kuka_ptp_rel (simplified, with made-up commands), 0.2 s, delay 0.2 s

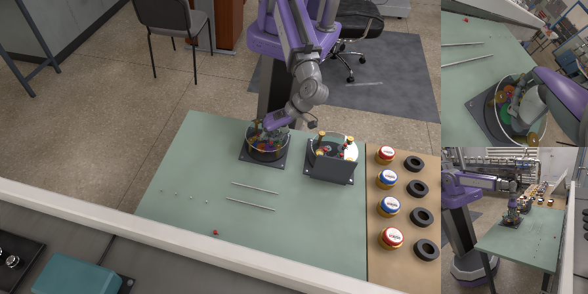R joints -37 80 11 -38 -83 97, 513 214 74, 1 0 -100, 59 -81 0, 0, tips 18 40 102, 21 49 98, 7 33 74, -8 29 67, -17 30 60. Torso joints 706. Base. Camera 1149 443 852, -52 -37 -77, -54 84 -4

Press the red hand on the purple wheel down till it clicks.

PTP_REL {A1 0.11, A2 1.16, A3 -0.5, A4 0.07, A5 -0.85, A6 -0.80}
SET_thumb({thumb_x -0.1, thumb_y -8.1, thumb_z 1.7})
SET_index({index_x -1.3, index_y 12.4, index_z 3.5})
SET_middle({middle_x 0.0, middle_y 3.0, middle_z 7.3})
SET_ring({ring_x -0.1, ring_y 0.0, ring_z 6.1})
SET_little({little_x -0.1, little_y 0.0, little_z 5.1})
